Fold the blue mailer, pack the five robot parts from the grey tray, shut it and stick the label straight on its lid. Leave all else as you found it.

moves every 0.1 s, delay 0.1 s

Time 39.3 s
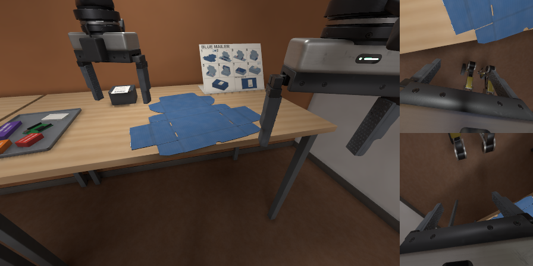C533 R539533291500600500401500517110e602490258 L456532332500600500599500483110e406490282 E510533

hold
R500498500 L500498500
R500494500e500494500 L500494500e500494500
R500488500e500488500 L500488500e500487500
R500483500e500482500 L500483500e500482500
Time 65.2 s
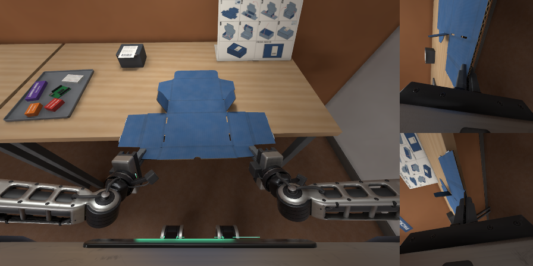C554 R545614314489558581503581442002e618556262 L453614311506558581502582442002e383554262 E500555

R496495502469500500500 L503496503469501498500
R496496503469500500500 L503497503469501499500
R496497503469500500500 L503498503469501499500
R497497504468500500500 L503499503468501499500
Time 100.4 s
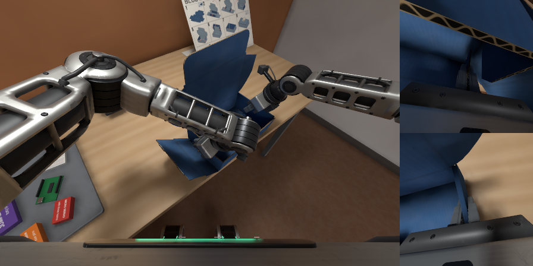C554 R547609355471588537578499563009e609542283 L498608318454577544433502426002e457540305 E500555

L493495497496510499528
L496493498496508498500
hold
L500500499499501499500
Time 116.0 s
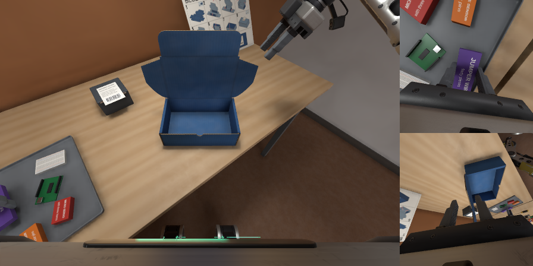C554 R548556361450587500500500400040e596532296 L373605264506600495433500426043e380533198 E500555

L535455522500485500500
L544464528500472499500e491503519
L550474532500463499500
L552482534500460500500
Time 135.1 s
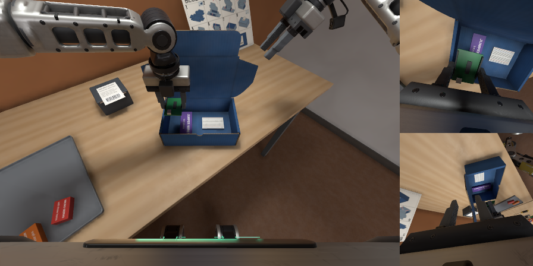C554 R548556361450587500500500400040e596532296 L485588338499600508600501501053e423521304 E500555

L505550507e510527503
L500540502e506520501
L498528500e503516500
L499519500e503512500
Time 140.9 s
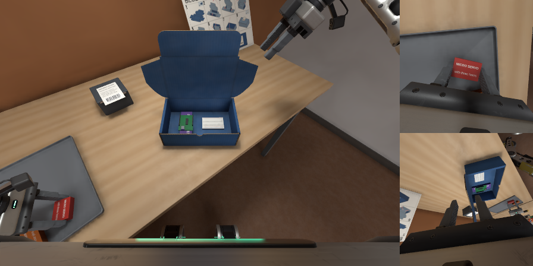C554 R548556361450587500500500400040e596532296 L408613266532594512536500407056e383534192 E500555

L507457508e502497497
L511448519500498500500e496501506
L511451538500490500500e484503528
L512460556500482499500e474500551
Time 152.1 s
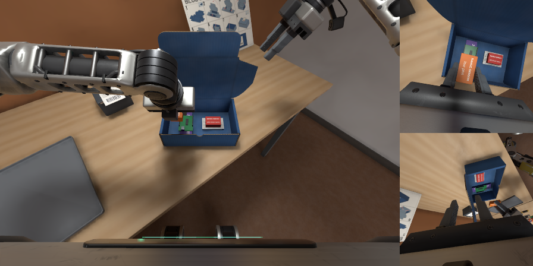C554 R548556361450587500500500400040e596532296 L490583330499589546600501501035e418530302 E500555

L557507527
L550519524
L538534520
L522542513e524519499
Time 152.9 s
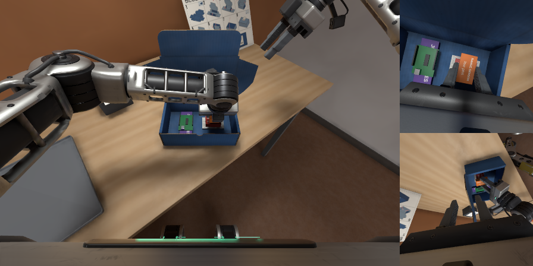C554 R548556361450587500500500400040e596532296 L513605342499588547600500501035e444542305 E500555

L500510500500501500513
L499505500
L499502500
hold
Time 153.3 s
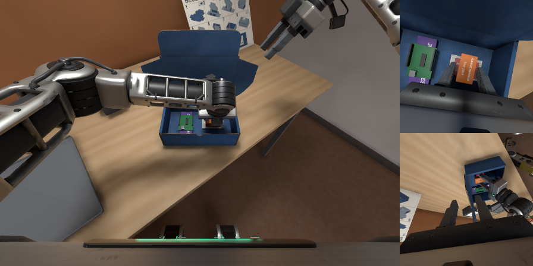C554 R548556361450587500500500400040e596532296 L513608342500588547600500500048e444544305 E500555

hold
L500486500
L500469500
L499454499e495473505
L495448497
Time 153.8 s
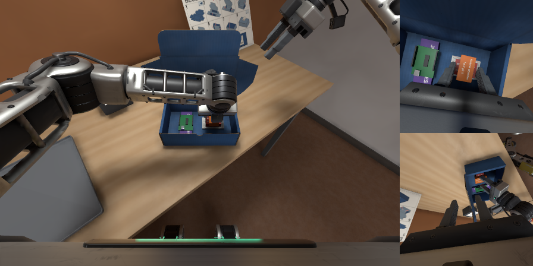C554 R548556361450587500500500400040e596532296 L513599342500588547600500500048e442538306 E500555

L481450498500502500500
L466457498500506500497
L457464499500518500500
L455468498500529500496
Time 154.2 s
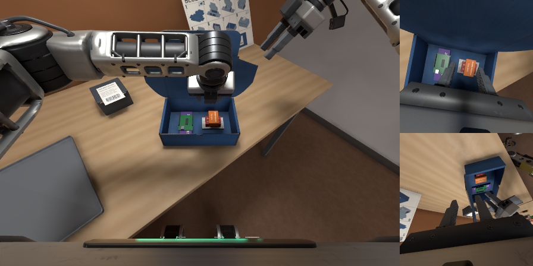C554 R548556361450587500500500400040e596532296 L503579341504588547600500493045e426528305 E500555

Re500500500 L454471498501535500500e430486472
Re500500500 L453473498501537500500e434489465
Re500500500 L451475499500537499500e442494461
L451476502500537499500
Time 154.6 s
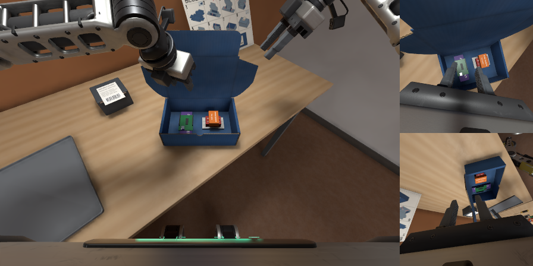C554 R548556361450587500500500400040e596532296 L483566340527588540583500444041e398524291 E500555

L452478508500536500500
L454481514500536500500
L460486525501536500500
L466491534501535499500
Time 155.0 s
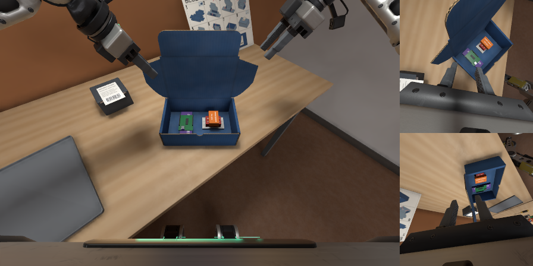C554 R548556361450587500500500400040e596532296 L463557344544587521544499410041e390524283 E500555

L477497535501531500500
L488501532501526500500
L496503520501516500500
L500502508
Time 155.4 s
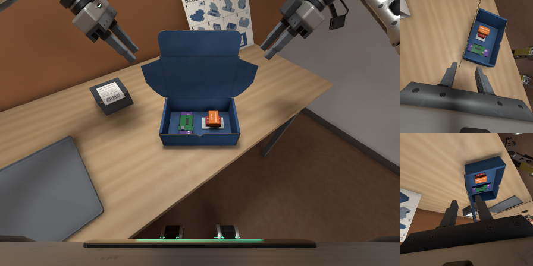C554 R548556361450587500500500400040e596532296 L454556358551586501503499400041e401525293 E500555

hold
hold
L500500500500500501500
hold
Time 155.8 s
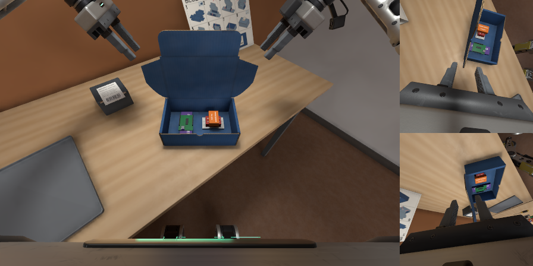C554 R548556361450587500500500400040e596532296 L454556359550586500501500400041e401524293 E500555

R498503500500500500497 L502503500500500500497
R494510499500500500497 L505510500
R490516499 L508516500500500500494
R488518499 L509518501e501506500
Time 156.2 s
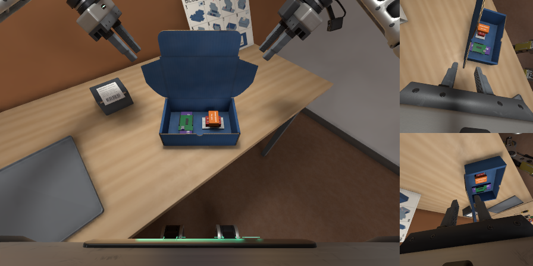C554 R546559360450587500500500400037e595534296 L455559359550587500501500400036e402526293 E500555

R488517499500499500497 L509517501e502505501
R490516498 L508516500e501505500
R493512499500500500466 L506513500500500500465
R496507499 L502507500
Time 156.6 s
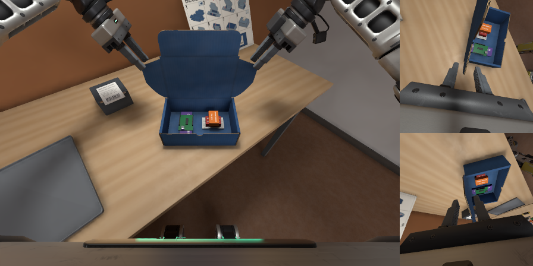C554 R541566360450587499501500400019e595538295 L459566359550587500501500400021e402529294 E500555

hold
hold
R499501499500503500500 L501501499500496500500
R498501496500512500500 L501502496500488500500
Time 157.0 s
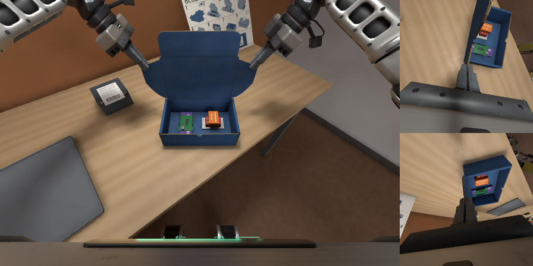C554 R541567360450587500500500400002e595538295 L459567359550587501501500400002e402529293 E500555

R498501492501522500500 L502502492500478500500
R496501488501529500500 L503502488501471500500
R494502487501533501500 L505502486501467500500
R492502487500535501500 L507502487500465499500
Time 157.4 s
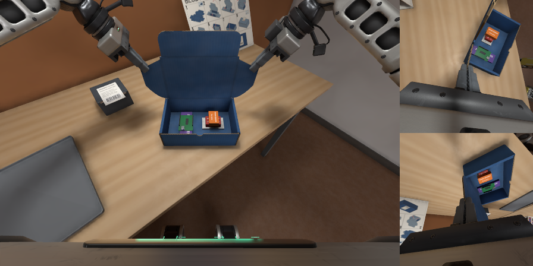C554 R540567356454587518466501406002e605541287 L460567355547587519535502406002e392529286 E500555

R491502487500535501500e512499489 L508502488500464499500e490492490
R489502488500535501500e506498495 L510502489500465499500e496491497
R488502490500534501500 L511503490500465499500e503493504
R487502492500534501500 L512502492500465499500
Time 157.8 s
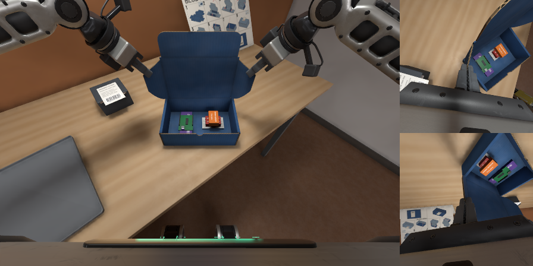C554 R537567351468586540424502436002e607541285 L463567350532586541577502436002e390525283 E500555

R487502493500534501500 L513503493500466499500
R486502494500534502500 L514503495500466499500
R487503494502531502500 L513504495502469498500
R490505492506523502500 L510506492505476498500
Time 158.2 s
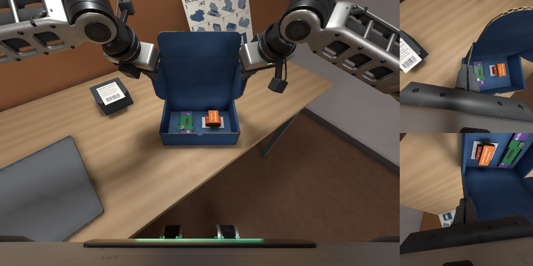C554 R532567348491584553402501481002e599542292 L469567347508584553598501482002e399524291 E500555

R492507489509516502500 L507507489509483498500
R494508488510514502500 L506508488510486498500
R495509488512512502500 L505510488512489498500
R497513485516506502500 L503513486515494499500e506512503
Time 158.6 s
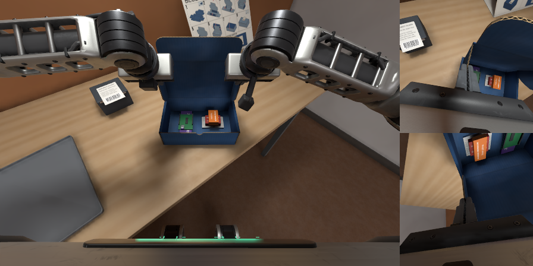C554 R529569343504575566400499506002e595547293 L472569342496575566600499508002e403528295 E500555

R499516483519501501500 L501516483518498499500e503515500
R501518483519500500500 L501518483519500500500e504520500
R501520484520500500500 L501520484521500500500e507526501
R502524484523499500500 L501524484523501501500e511531501
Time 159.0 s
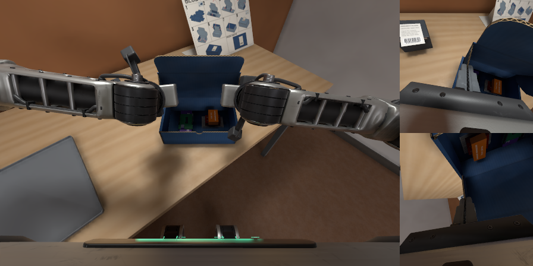C554 R529576336505553585400496509002e598555287 L472576336494553585599496510002e405537295 E500555

R503527484526498499500 L500528484526502502500e514535500
R503531485528497497500 L499531486528503503500e516539497
R502529488526496497500 L499529488526504504500e512541491
R501517492515497498500 L499517492515503503500e505526491
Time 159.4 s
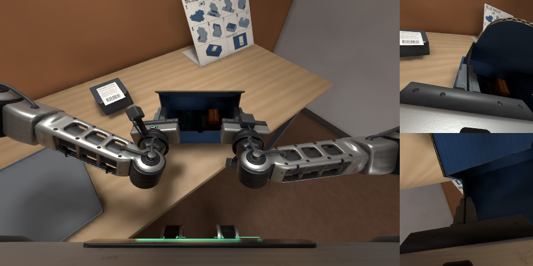C554 R529588330502515599400496503002e598565279 L472587329496515599600496504002e411553293 E500555

hold
hold
hold
R499500500500500500522
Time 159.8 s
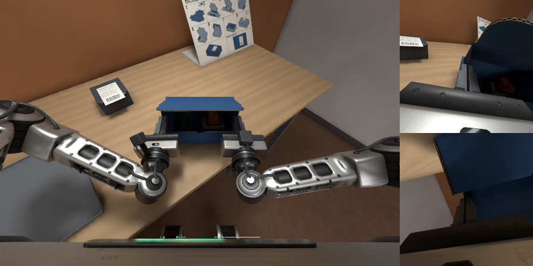C554 R530590328501507600400497501002e598566279 L472590328498507600600498502002e411555292 E500555

hold
hold
R501500501
R502500497
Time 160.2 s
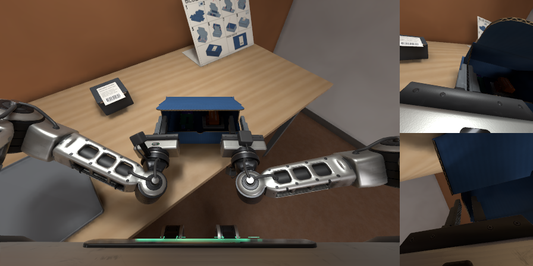C554 R529590328501507600400497501024e598566279 L472590328498507600600498502002e411555292 E500555

R505500487
R511500478 L500501500
R522501478e519494487
R532502486497497496500e531479484
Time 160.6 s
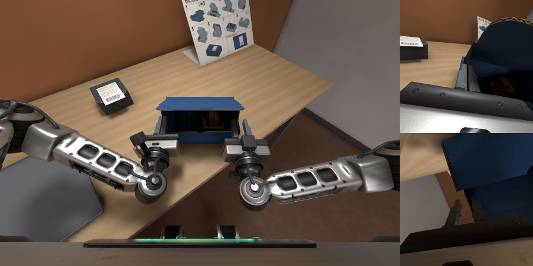C554 R533590322501507600400497501024e603566275 L472590328498507600600498502002e411555292 E500555

R535503500489488486500e547453479
R531504513481480477500
R522502522478477474500
R514499526478477475497
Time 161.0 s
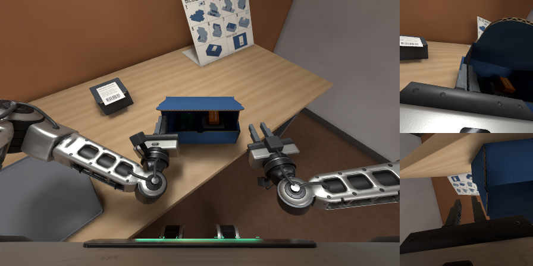C554 R547592323485528595404519480024e621543265 L472590328498507600600498502002e411555292 E500555

R506494523481479478500
R500489518484482481500
R498487515485483482497
R497485512485483483500e493462516 Le500500500
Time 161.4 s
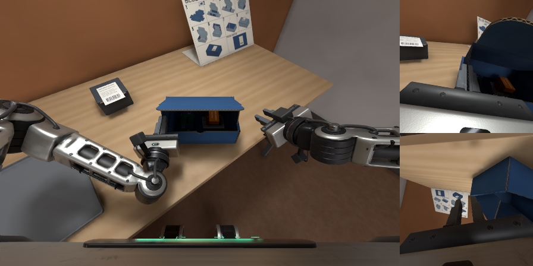C554 R549588333473558577424537446018e624527264 L472590328498507600600498502002e411555292 E500555

R497483509485484483500e487458520
R497480507485484482500e484458520
R497478505484484481496e482465520
R496476503483482479500e480475522
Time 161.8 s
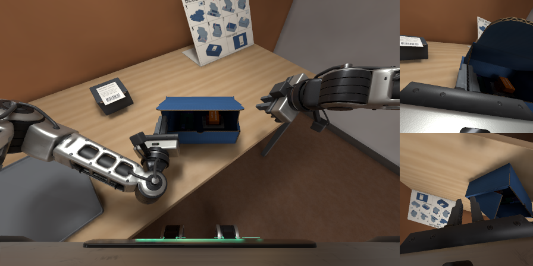C554 R548580337475579556450539422014e618510271 L472590328498507600600498502002e411555292 E500555

R495474500481480478497e476481526
R493469499480479477500e469477529
R490465498481479477500e461470529
R484464495486484484500
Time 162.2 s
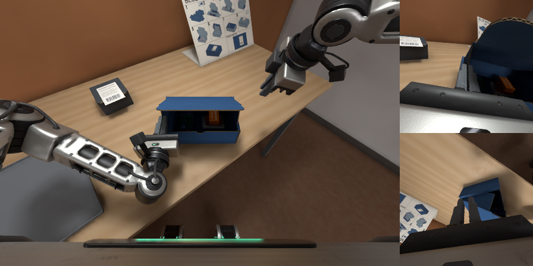C554 R545568337492596527487526404011e605500283 L472590328498507600600498502002e411555292 E500555

R478465493493493493496
R473473489
R468481485500500500495
R465490481e480486506
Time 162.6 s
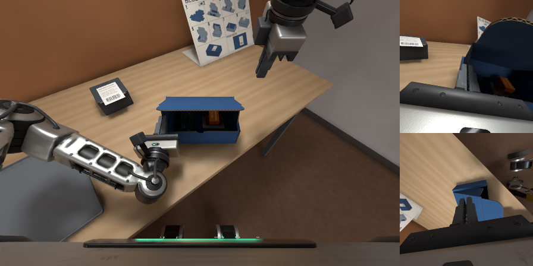C554 R535554333500599517500517401000e595493287 L472590328498507600600498502002e411555292 E500555

R465498478e478487507
R465506477
R465510478
R466515480500500500500
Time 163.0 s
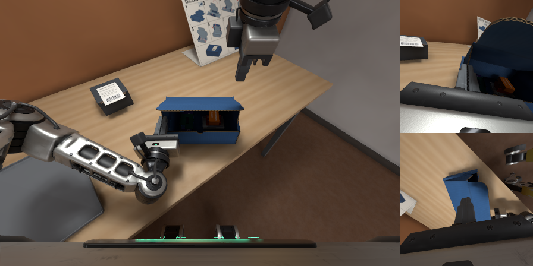C554 R520554324500599517500517401000e586489291 L472590328498507600600498502002e411555292 E500555

R467519483
R471522487e473501511
R477522490
R487522494503500501500
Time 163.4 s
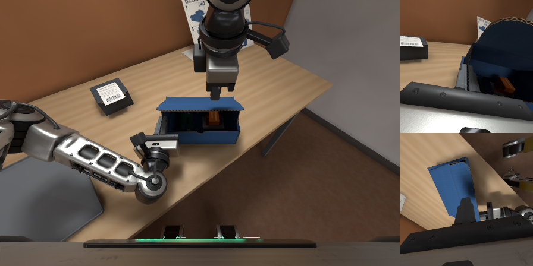C554 R507563317501598517499517402000e574489296 L472590328498507600600498502002e411555292 E500555

R495522496507500501500
R500522496511500500500
R500523496516500499500
R501525498518500499500e478495501
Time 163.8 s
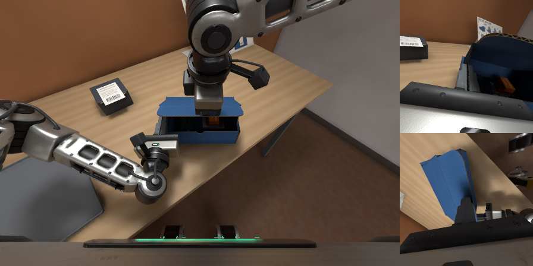C554 R504572315500596530499530404000e569489297 L472591328498507600600498502002e411555292 E500555

R501525501518500500500
R501523505518500500500
R501521508518500500500
R500516508514500500500
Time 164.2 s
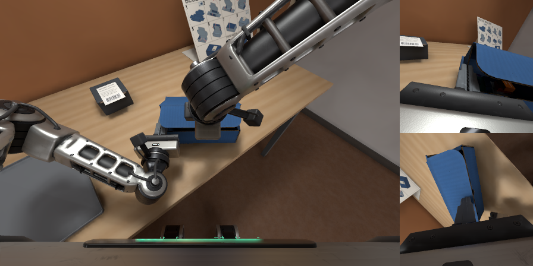C554 R504581316500584555499555416000e558491299 L472590328498507600600498502002e411555292 E500555

R500510506508500500500
R501499500501500499500
R501487492495500499500
R501477491490500499500e518479489 L500492504493500499500e490494497
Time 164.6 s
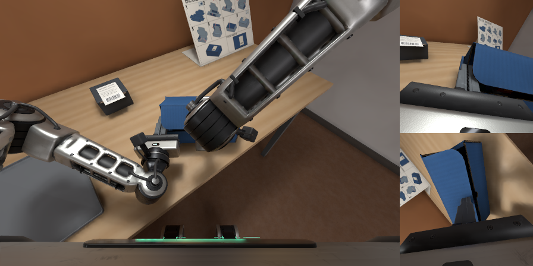C554 R504583317500578562500562422000e556491299 L472590328498507600600498503002e411555292 E500555

R501470495487500500500e525478486 L501482509484501499522e480485495
R499470497490500500500e521482487 L500483509485501500500
R496476497495500500500e511488491 L500492503
R495480499e504490493 L497498492
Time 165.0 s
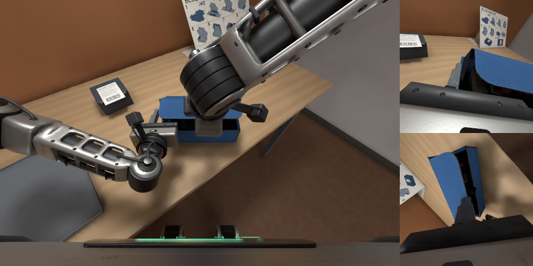C554 R504571314500587550500550413000e564483294 L472585331499524597600498502024e405550291 E500555

R495481500499500500510 L493499481
R494481503500500500507 L480500479e477505481
R493482506500500500508 L464502485500501500497e460497467
R493484508 L460504500496507504500
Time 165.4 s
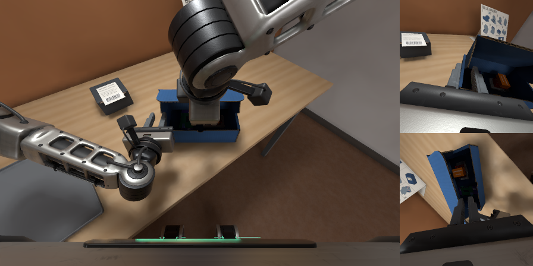C554 R502563315500587549500549413004e564480292 L466584324499524597600498502024e396550283 E500555

R494487510 L467505516491516510500
R496489511499500500513 L475506526487522514494
R495490511 L484506531484526515500
R495491512500500500512 L492505534483528516495e487460483
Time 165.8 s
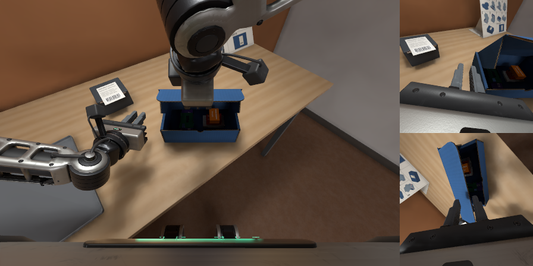C554 R499557319500588548500548412029e565480291 L452587331517539590597512477015e379532266 E500555

R496494512e498500501 L498502531485526514500e499463501
R497496510e498501500 L502500525488521511500e508465514
R497497508e499501500 L504500521490518509500e516462522
R497495508 L503500521490517509500e525455528
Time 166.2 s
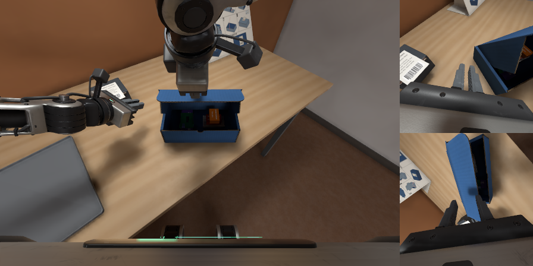C554 R498554323501588548500548412041e564480291 L452588343536561571579521442010e381516270 E500555

R498497508499500500513 L501499519491514509497e527460526
R499498506 L501498514494511507500e521475518
R499499504 L502500510495508505500e514488512
R498499503 L502500509496507505500e511493510
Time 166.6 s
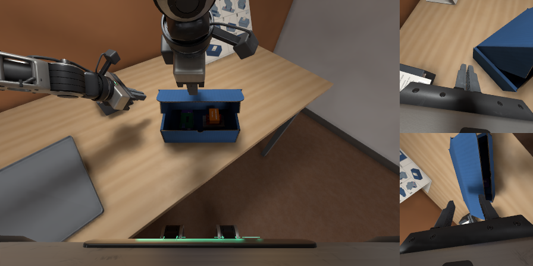C554 R497553326501588548500548412054e564481292 L452587351541572556564522426004e390504279 E500555

R498499504 L503499509496507505500e511494510
R499499504 L503499509496508504500e511495510
R499499503 L503500508495508504500e507502508
R499499503 L503500508495507504500
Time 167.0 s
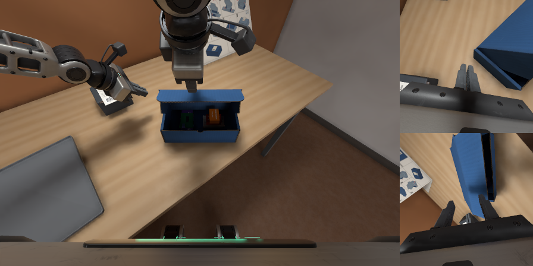C554 R496553328501588548500548412054e563481292 L453587355541578547554521418004e394503283 E500555

R499499504 L503499508496507504500
R499499504500500500513 L502499509496508505495
R498498506 L505499514493513508500
R497497510 L510499521489519511500e525522527
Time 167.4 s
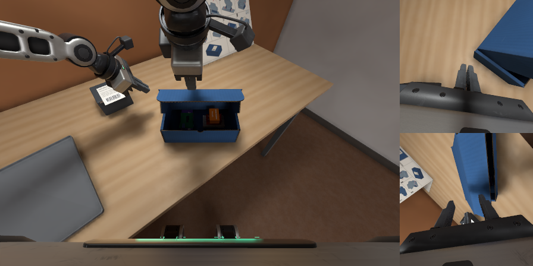C554 R496552329501588548500548412067e563481293 L454587359540584536542518411000e397508287 E500555

R497497513500500501513 L514499525487522513500e541522535
R497498514 L520501521488521512500
R497498514499500500500 L527502517490518511500
R497498513 L532505513492515510500
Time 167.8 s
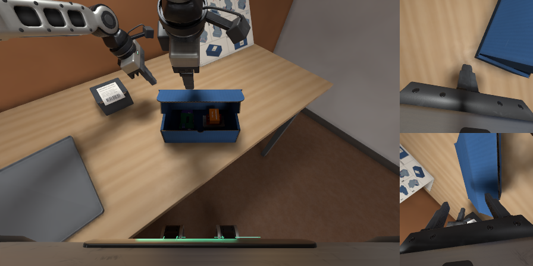C554 R494551335500588547500547412080e562483294 L462587368532594509511506401000e418517302 E500555

R497498508 L539509507495509506500
L545514501
L546520496e533510506
R500500500 L543524492
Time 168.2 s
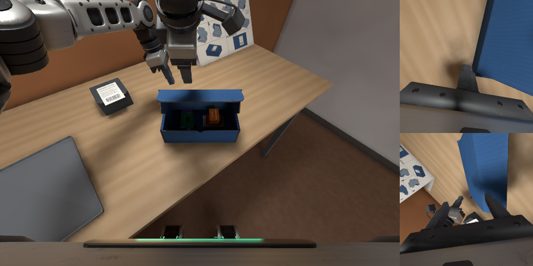C554 R493551338500589547500547411080e561484295 L480591370526597499499499400000e437523307 E500555

L535525491
L525522491
L513514494
hold
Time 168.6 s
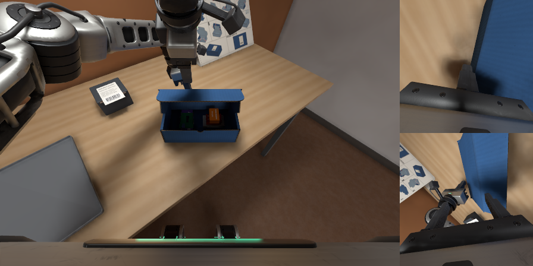C554 R493551338500588547500547412080e561484295 L493601366526597500500500400000e444527307 E500555

L500500500
hold
R500502499 L500500500
R499514493 L498500498
R499527487500499500492 L497500496500499500500
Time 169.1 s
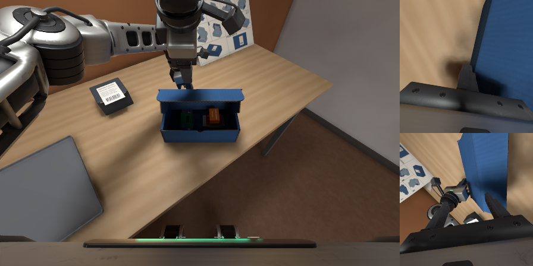C554 R493551337500588547500547412080e561484295 L494602366526597500500500400000e443527307 E500555

R499530486e495505504
R499527488500499500490e494504503
R500527495500500500500e494508505 L500500499
R500529502500500500487e494513508
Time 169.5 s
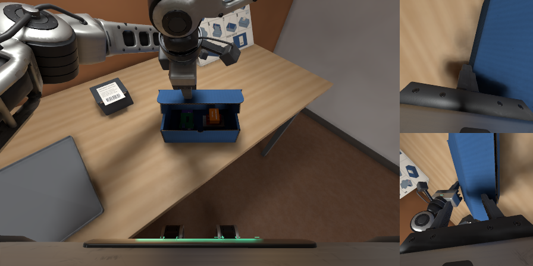C554 R493564332500588547501547412066e558487297 L493602365526597500500500400000e441526307 E500555

R500529501e494513508
R501528497e493512506
R501527497502500500500e492511505
R501526501504500500493
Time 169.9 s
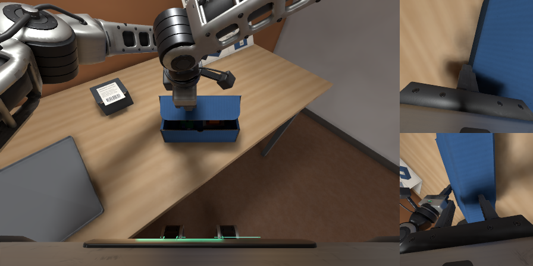C554 R493575331499589547501547411053e555492300 L493601365526597501501501400000e441526307 E500555

R501525504504500500500
R501524505
R501520505502501500500
R501515504503501500500
